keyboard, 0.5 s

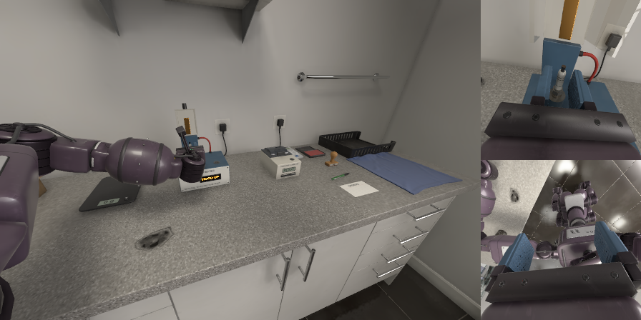R 63 -122 216, 0 100 0, 89 0 -46, 94. L -198 250 603, -29 0 96, 96 0 29, 28. Camera 410, 0 45 89, 100 0 0

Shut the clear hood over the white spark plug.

L> d16 r60 s53 k14 l5 z4
